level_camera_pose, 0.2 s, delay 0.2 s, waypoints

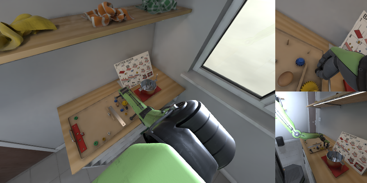R -155 767 519, 0 100 0, -42 0 91, 11, tips 16 32 124, 24 57 125, 6 59 125, -10 40 63. Base. Head -41 53. Camera 800, 0 80 61, 100 0 0
R461692380500600500458500591011t500500500i500500500m500500500r500500500 B500500500 E500500

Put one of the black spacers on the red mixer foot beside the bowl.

R461691380500600501458499591000t501512496i499495498m500493497r500500496
